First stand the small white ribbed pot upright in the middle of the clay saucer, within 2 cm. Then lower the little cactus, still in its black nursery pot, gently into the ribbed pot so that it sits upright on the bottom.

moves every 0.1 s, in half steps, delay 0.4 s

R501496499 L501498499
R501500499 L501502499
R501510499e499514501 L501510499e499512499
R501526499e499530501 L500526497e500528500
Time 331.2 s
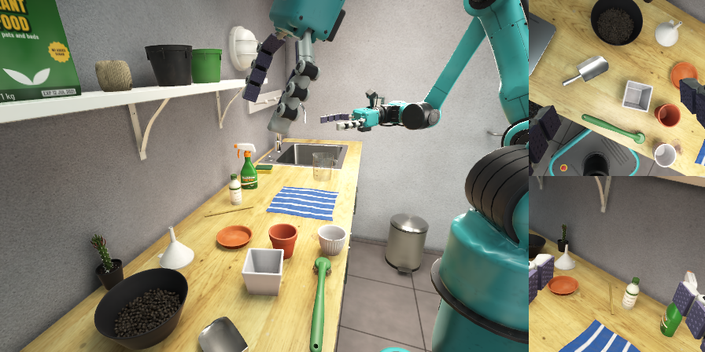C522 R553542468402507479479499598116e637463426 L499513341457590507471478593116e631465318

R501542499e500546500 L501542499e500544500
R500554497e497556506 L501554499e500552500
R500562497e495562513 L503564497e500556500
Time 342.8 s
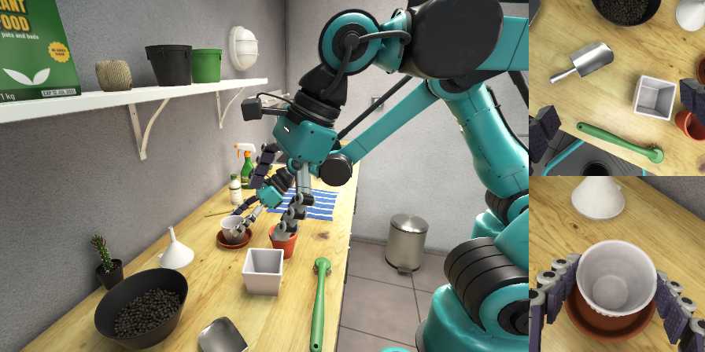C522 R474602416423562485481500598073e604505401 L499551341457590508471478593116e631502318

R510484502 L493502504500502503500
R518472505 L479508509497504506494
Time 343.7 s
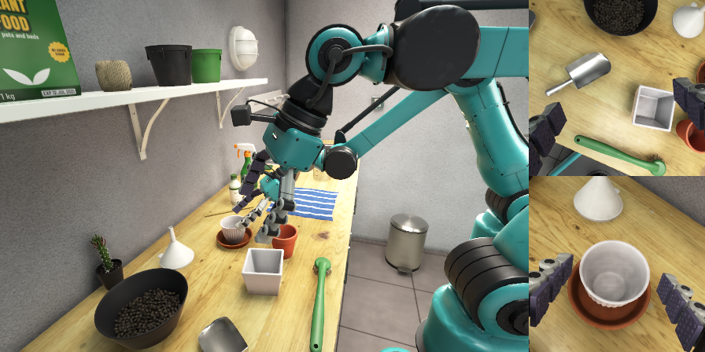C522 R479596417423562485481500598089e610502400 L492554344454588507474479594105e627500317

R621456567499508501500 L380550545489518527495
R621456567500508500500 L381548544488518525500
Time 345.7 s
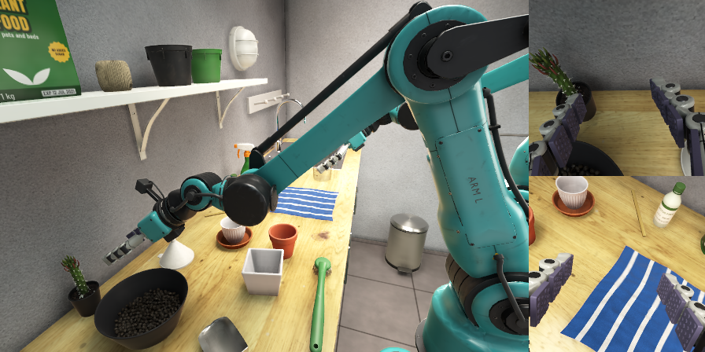C522 R541571451421562496495500600089e656490382 L417587372418556514516499599070e553498336

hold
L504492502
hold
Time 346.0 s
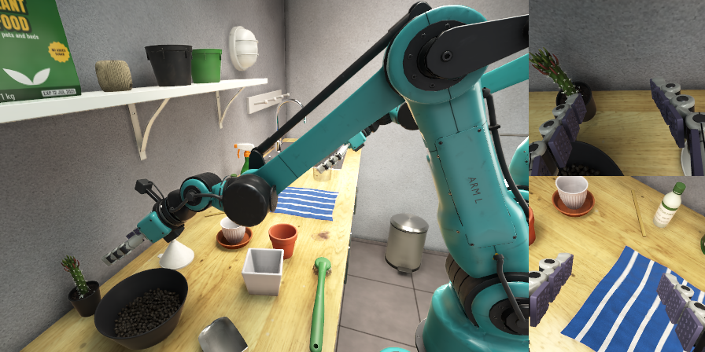C522 R541571451422562496495500600089e656490382 L417587372418556514516499599070e553498336

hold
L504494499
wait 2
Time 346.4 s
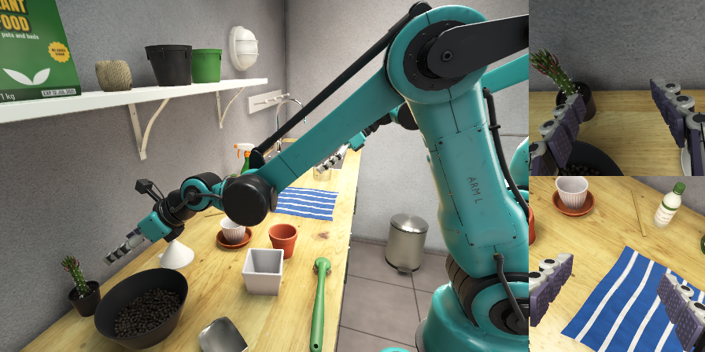C522 R541571451422562496495500600089e656490382 L417587372418556514516499599070e553498336

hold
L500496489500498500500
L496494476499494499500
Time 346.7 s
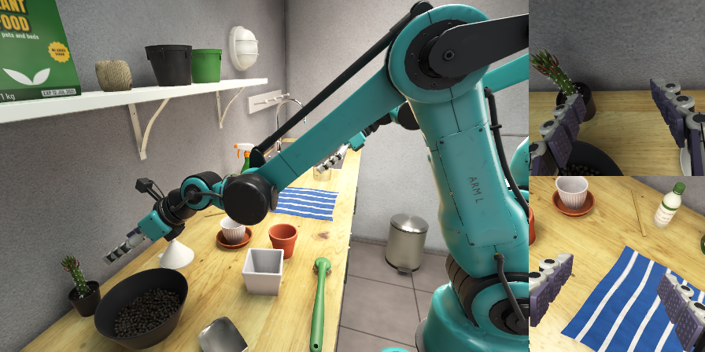C522 R541571451422562496495500600089e656490382 L417587372418556514516499599070e553497336

L490494449497488497500
L485496429499482496500
L472508421499480496500
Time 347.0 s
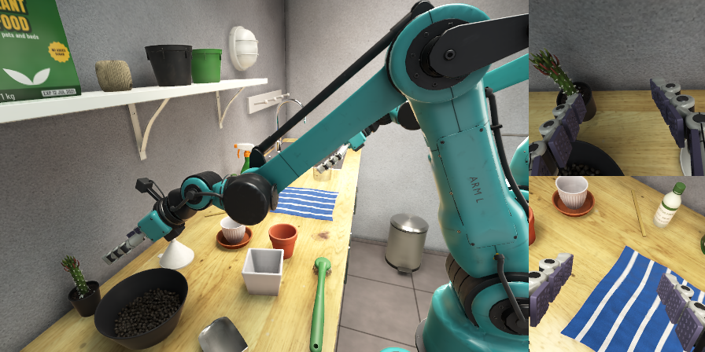C522 R541571451422562496495500600089e656490382 L417587372418556514516499599070e553497336

L461522430499482496500
L452538455
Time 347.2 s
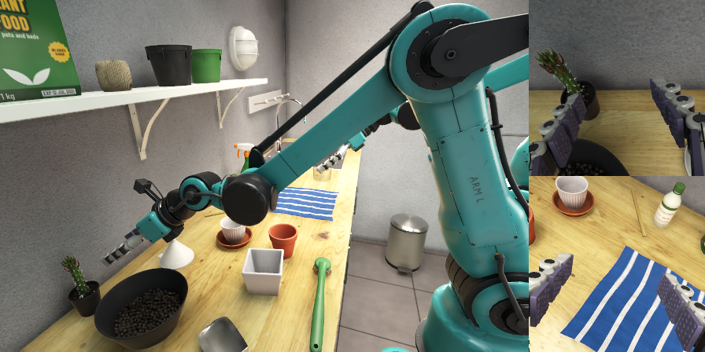C522 R541571451422562496495500600089e656490382 L417587370418556512514499599070e553497336

L447548476
L452548493
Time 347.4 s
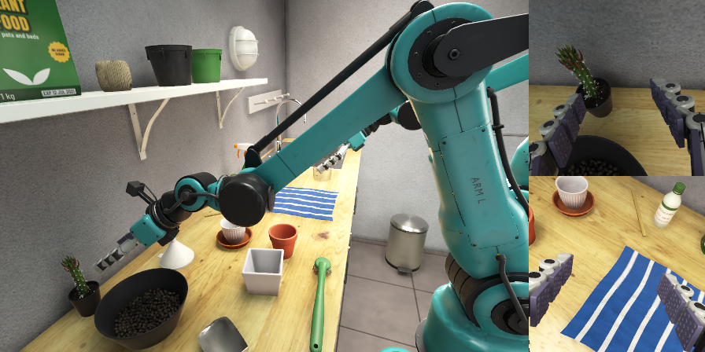C522 R541571451421562496495500600089e656490382 L415587364419558507509500600070e553497335

L462540498
L473528501
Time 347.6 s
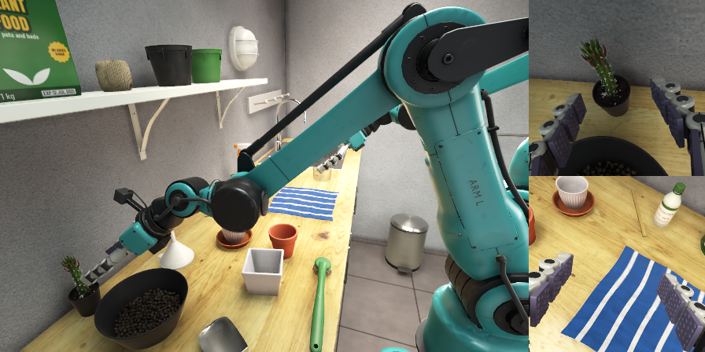C522 R541571451421562496495500600089e656490382 L412589358419559503504500600070e550498335

L483518500
L489510500
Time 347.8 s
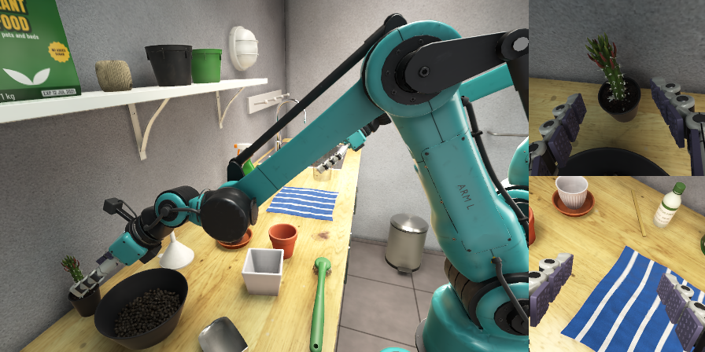C522 R541571451422562496495500600089e656490382 L407593356419559502503500600070e545501335

L494504500
hold
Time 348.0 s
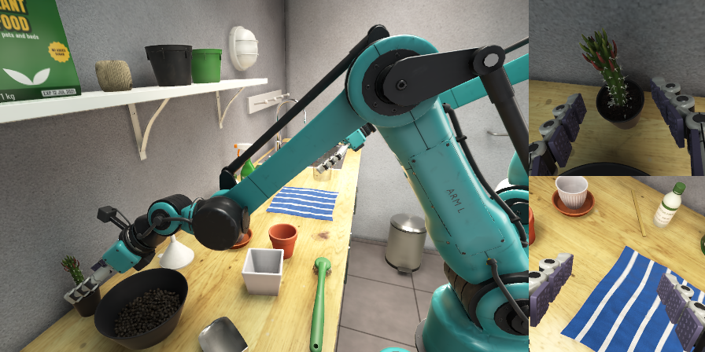C522 R541571451422562496495500600089e656490382 L404597356419559502503500600070e540504336

L501498501
hold
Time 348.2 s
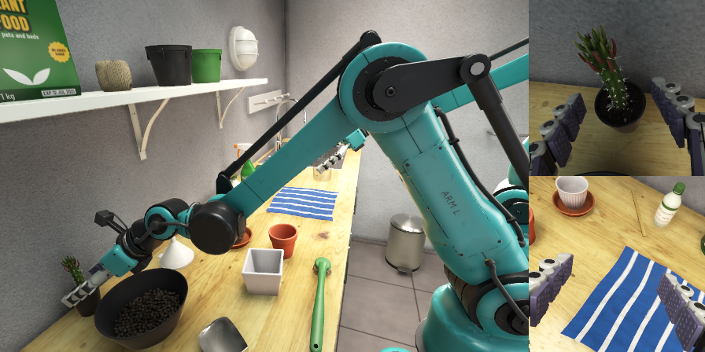C522 R541571451422562496495500600089e656490382 L402599356419559502503500600070e538506336

hold
L503496500500500500485
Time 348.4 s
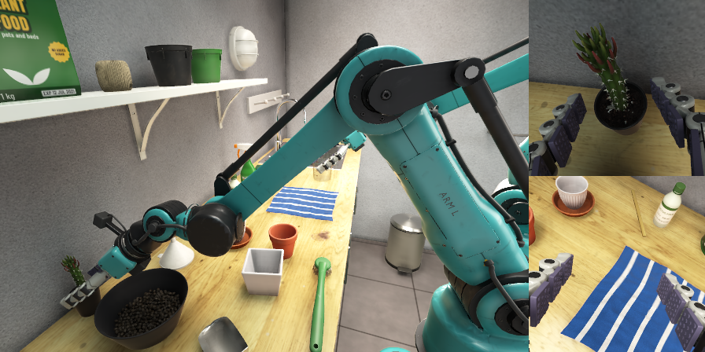C522 R541571451422562496495500600089e656490382 L401600356419559502503500600070e537506336

hold
hold
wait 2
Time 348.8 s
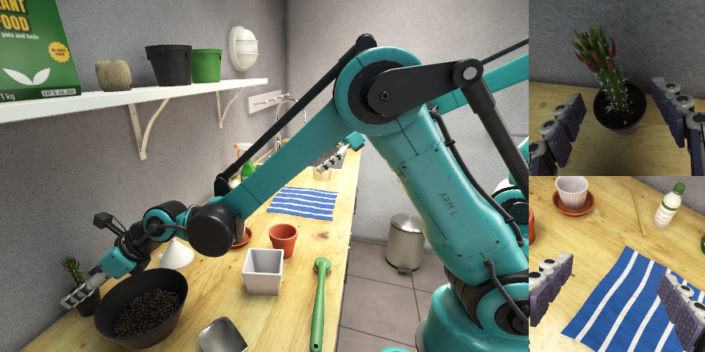C522 R541571451422562496495500600089e656490382 L401600356419559502503500600070e537506337

hold
hold
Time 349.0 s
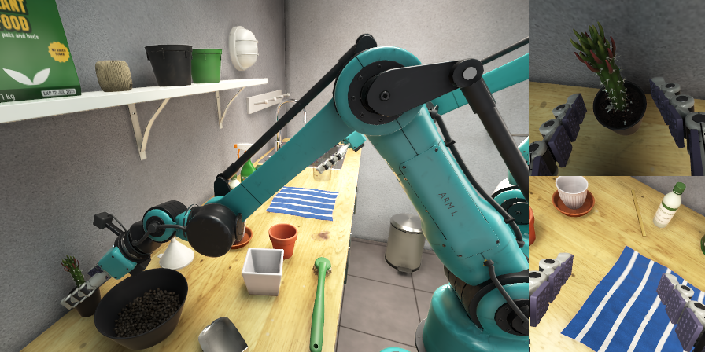C522 R541571451422562496495500600089e656490382 L401600356419559502503500600070e537506337

hold
L501484499
L503470500
L503444500
L507420504
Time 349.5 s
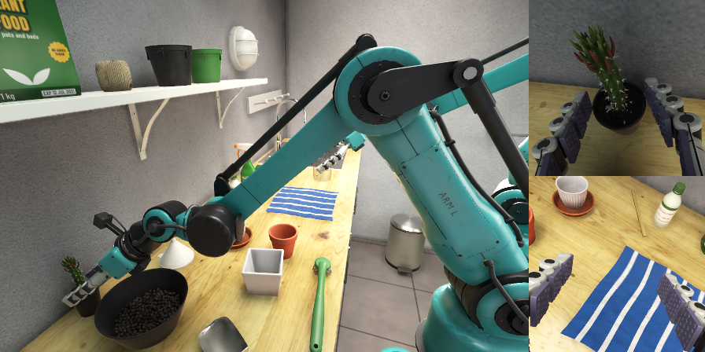C522 R541571451422562496495500600089e656490382 L401600356419559502503500600057e537506336

L515394510
L528380521500502503500
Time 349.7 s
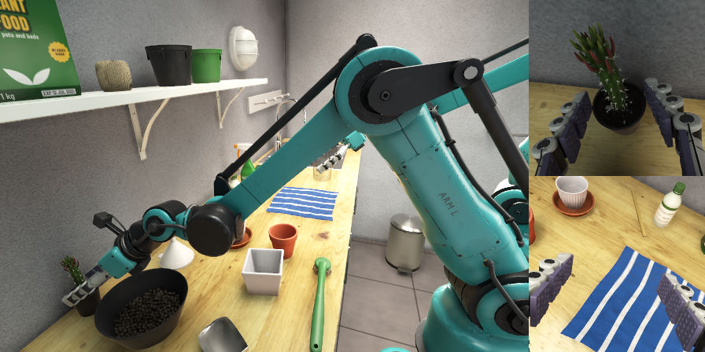C522 R541571451422562496495500600089e656490382 L401599356419559502503500600057e537506336

L547382535500506503500
L565394548500508503500
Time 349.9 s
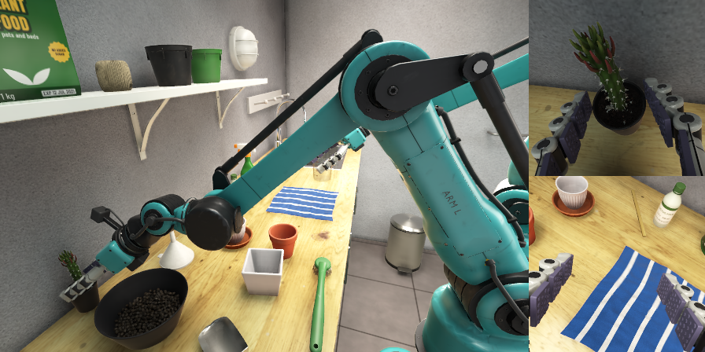C522 R541571451422562496495500600089e656490382 L401595356419559502503500600057e538505336

L583418564501510501500
L596442575501510501500
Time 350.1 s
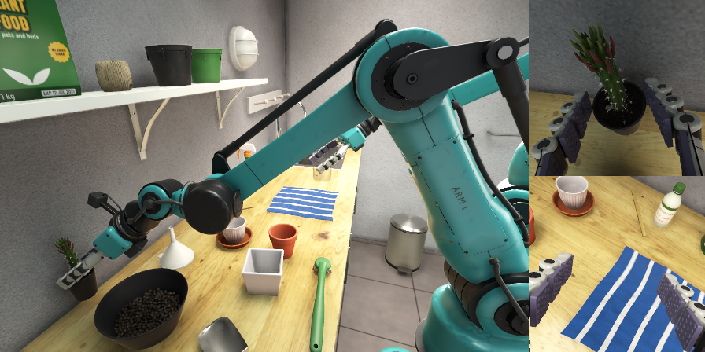C522 R541571451422562496495500600089e656490382 L402586357420559502503500600057e543502335

L603464582500512500500
L607480583499512501500
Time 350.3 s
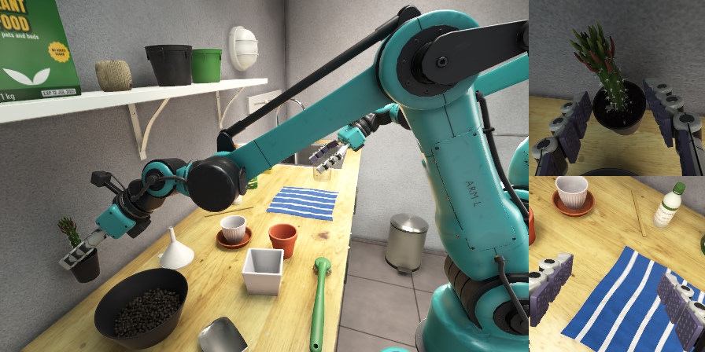C522 R541571451422562496495500600089e656490382 L406577360419559503504500600057e549499335

L609490586500514500500
L609496586501514501500
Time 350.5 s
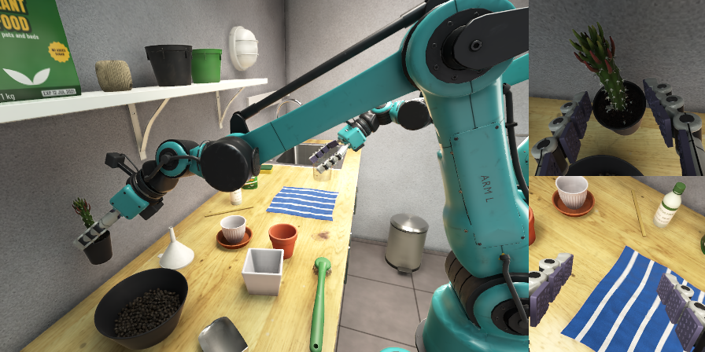C522 R541571451422562496495500600089e656490382 L413570365420559506507500600057e557496334

L609496586500514500500
L609498586500512500500
